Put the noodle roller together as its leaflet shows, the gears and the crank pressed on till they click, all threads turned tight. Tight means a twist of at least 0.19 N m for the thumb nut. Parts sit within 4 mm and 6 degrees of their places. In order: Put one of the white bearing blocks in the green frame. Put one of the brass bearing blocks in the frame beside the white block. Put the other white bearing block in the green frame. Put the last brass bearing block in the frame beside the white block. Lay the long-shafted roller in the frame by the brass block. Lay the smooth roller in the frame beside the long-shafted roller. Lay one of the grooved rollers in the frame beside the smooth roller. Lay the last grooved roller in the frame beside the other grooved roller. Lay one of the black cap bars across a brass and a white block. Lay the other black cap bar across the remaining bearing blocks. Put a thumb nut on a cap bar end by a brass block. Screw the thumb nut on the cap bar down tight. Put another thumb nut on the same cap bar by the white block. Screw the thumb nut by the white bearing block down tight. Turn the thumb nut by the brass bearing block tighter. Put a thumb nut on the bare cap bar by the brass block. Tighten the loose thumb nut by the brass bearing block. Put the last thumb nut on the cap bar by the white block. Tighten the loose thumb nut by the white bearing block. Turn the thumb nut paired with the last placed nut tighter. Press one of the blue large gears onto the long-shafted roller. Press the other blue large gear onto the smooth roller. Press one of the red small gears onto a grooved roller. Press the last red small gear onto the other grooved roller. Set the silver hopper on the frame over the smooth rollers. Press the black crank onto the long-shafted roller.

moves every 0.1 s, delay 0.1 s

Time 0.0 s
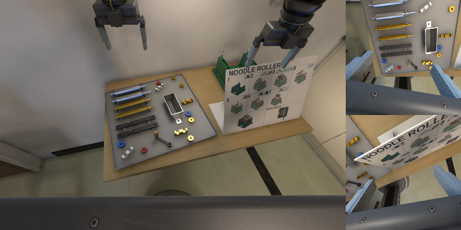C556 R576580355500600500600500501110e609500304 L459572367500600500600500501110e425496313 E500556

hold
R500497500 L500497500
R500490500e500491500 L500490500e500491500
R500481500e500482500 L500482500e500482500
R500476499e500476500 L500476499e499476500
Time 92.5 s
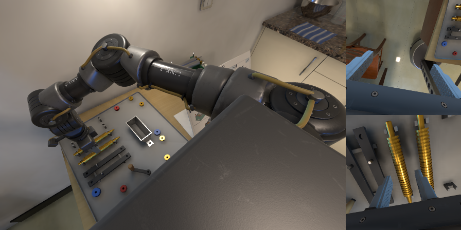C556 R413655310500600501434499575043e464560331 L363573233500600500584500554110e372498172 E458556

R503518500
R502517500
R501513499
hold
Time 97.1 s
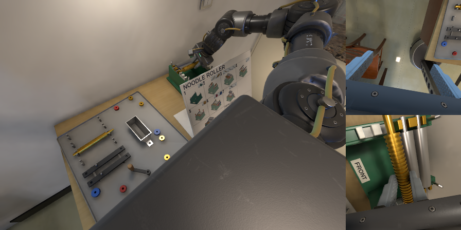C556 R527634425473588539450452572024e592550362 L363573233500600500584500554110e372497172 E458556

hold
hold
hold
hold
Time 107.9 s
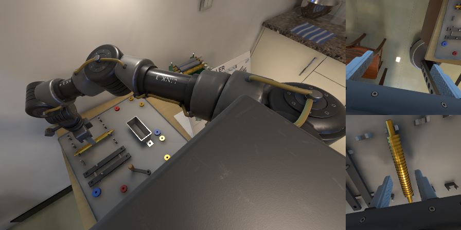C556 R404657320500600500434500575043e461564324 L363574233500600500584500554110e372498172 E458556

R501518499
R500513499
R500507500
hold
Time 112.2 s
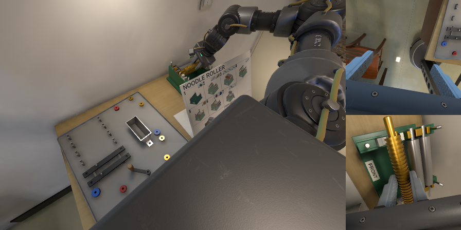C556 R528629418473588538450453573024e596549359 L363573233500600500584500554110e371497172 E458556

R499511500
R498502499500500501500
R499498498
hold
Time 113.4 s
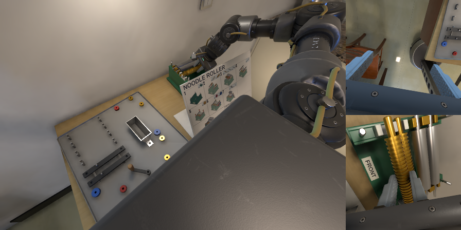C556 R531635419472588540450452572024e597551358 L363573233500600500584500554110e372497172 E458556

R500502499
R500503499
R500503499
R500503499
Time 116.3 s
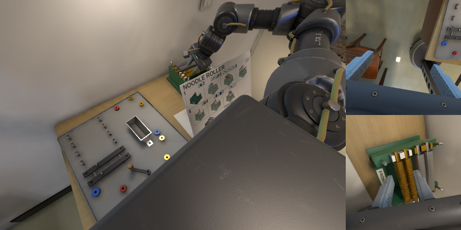C556 R519623405475590537449455573037e594548360 L363573233500600500584500554110e372498172 E458556

R447501455495498495500e443484526
R448502455495498496500e437484523
R448502455494499496500
R449503454494499496500
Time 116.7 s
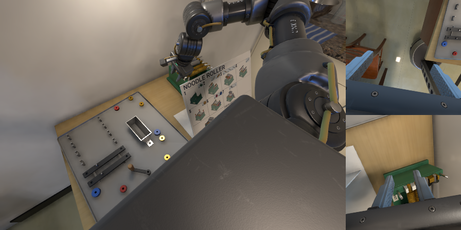C556 R498623387480593530445464575037e573541370 L363573233500600500584500554110e372497172 E458556

R450506453495498496500
R450508452495498496500e425493504
R452511452495498496500e427495499
R453512451495498497500e426492492
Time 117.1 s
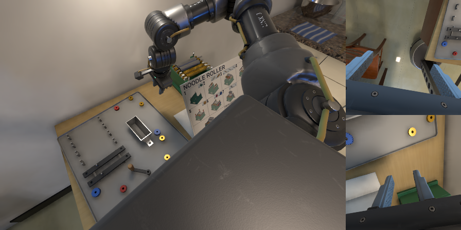C556 R478625368485596523441472576037e544537374 L363573233500600500584500554110e372497172 E458556

R455515449495498497500e428495487
R458517450495499496500e430502482
R459519449494499496500e436510480
R460521449495498497500
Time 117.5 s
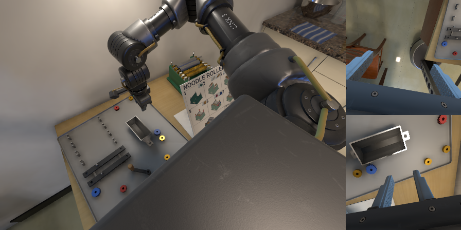C556 R460632347490598517438481576037e514536369 L363573233500600500584500554110e372497172 E458556

R460522449495498497500
R460522448495498497500
R460522448495498497500
R460522448495498497500e451520462
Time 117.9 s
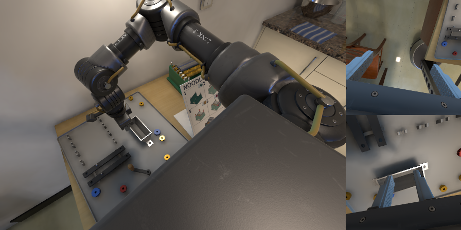C556 R444641327494599510436489576037e490543358 L363573233500600500584500554110e372497172 E458556

R461521449495499497500
R462521451495499497500
R468522457496499498500
R475523466497499499500
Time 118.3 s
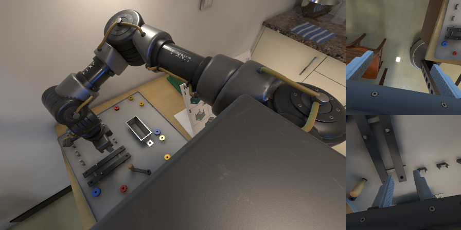C556 R429650306499600503434497575037e472552342 L363573233500600500584500554110e372497172 E458556

R485522481
R494520493
R499513499
hold
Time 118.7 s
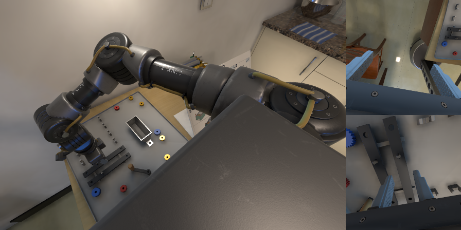C556 R423658299500600501434499575037e465560333 L363573233500600500584500554110e372497172 E458556

hold
hold
hold
R500506501499500500500
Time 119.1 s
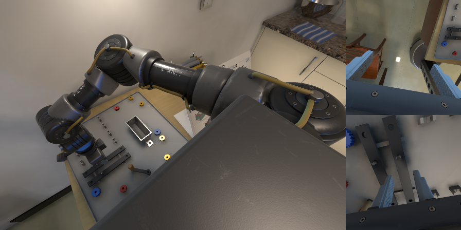C556 R423659299500600501434499575037e465561332 L363573233500600500584500554110e372497172 E458556

R501513501
R502516501499500499500
R501514500
R500508500
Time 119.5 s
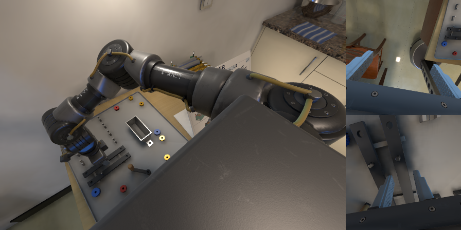C556 R424664299500600500434501575037e465564332 L363573233500600500584500554110e372497172 E458556

hold
hold
R501500500500500500463
hold
hold
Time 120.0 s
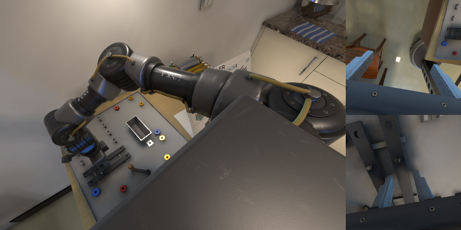C556 R424665299501600500434501575037e465566332 L363573233500600500584500554110e372497172 E458556

hold
R500500500
hold
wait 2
R500491500
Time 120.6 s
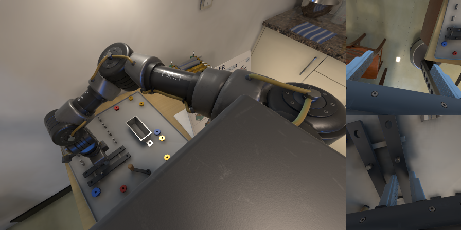C556 R424665299501600500434501575021e465566332 L363573233500600500584500554110e372497172 E458556

R501481502
R506471509500501500500
R515468518500504500500
R526469531500507500500
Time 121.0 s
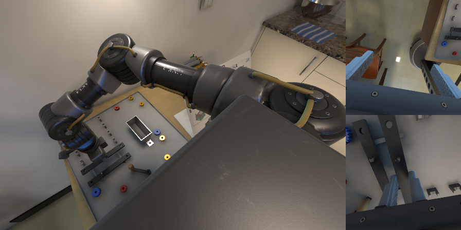C556 R425657301501600500434500576021e467561334 L363573233500600500584500554110e372497172 E458556

R534471542500509500500
R538472548500510500500
R539472549500510500500e546476542
R539471549500510500500e546467534
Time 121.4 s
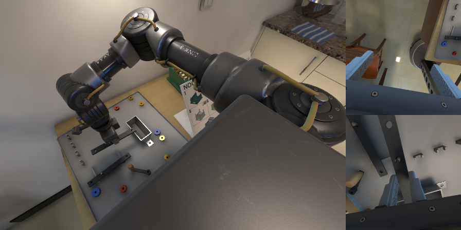C556 R438646318500600500445500583021e479553350 L363573233500600500584500554110e372497172 E458556

R539471548500510499500e547465530
R540471549500511499500e551469527
R540470549499511500500e556475525
R541473550499512500500e557480521
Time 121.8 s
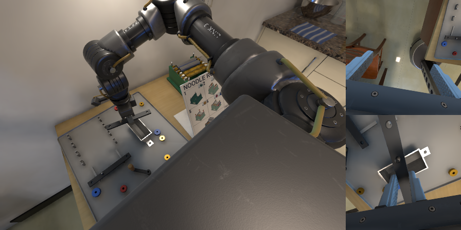C556 R454634338500600500457500590021e499541363 L363573233500600500584500554110e372497172 E458556

R539474550500512500500e554483516
R540477552501516499500e553482512
R539480552500519499500e549480507
R539484554500523500500e546484504
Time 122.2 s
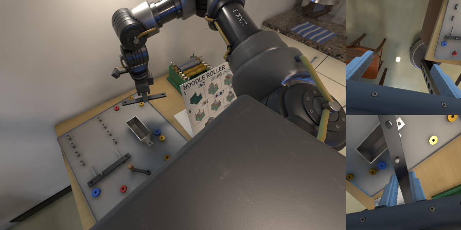C556 R469625358500600500476500597021e521533371 L363573233500600500584500554110e372497172 E458556

R539488555500526500500
R539493556501530500500
R539496557501533499500
R537500557501536499500
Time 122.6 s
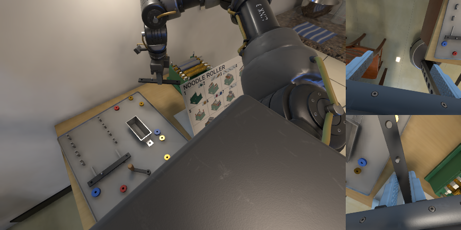C556 R485620381500600499514501599021e540530373 L363573233500600500584500554110e372497172 E458556

R536503557501538499500e518507501
R536505557501540500500e512507501
R533505554501537500500
R528508545501531500500
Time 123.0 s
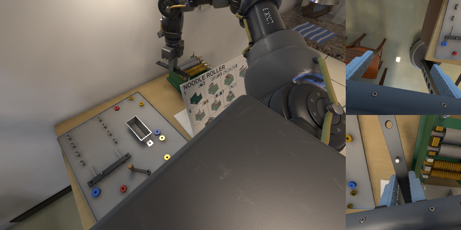C556 R500622404500600499562501578021e548533373 L363573233500600500584500554110e372497172 E458556

R522511534501524499500
R512515520501515499500
R504517508
R499512501
